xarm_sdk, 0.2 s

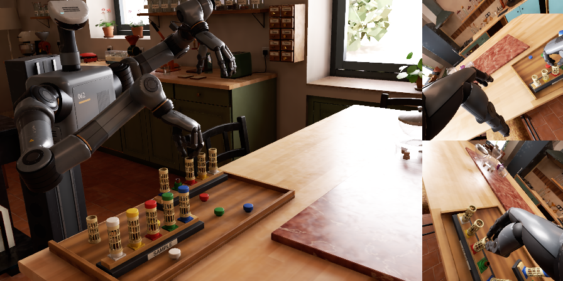R 524 -112 139, 0 0 -100, 97 26 0, 8, tips 16 33 124, 24 57 125, 6 58 125, -13 41 67. L 504 161 334, 0 0 -100, -97 26 0, 96, tips 17 13 122, 29 -106 123, 6 -107 125, -18 -107 121. Camera 1048 -1196 549, -37 88 -30, 93 37 -4
right.set_servo_cartesian([524.5, -112.5, 138.7, 180.0, -0.2, 104.9])
right.set_gripper_position(72)
right.move_thumb(16.4, 33.2, 123.6)
right.move_index(24.4, 57.3, 125.2)
right.move_middle(5.6, 58.4, 124.8)
right.move_ring(-13.1, 40.5, 66.6)
left.set_servo_cartesian([503.8, 160.9, 333.7, -180.0, 0.1, -104.8])
left.set_gripper_position(850)
left.move_thumb(16.9, 12.6, 122.0)
left.move_index(29.1, -106.0, 123.5)
left.move_middle(5.6, -106.9, 124.6)
left.move_ring(-18.0, -107.0, 121.0)

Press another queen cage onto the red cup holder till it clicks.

right.set_servo_cartesian([524.7, -112.4, 134.9, 180.0, -0.1, 105.0])
right.set_gripper_position(50)
right.move_thumb(16.9, 36.2, 122.6)
right.move_index(23.9, 56.7, 125.0)
right.move_middle(5.6, 56.5, 123.8)
right.move_ring(-13.5, 40.5, 66.7)
left.set_servo_cartesian([503.8, 161.2, 333.7, -180.0, 0.1, -104.8])
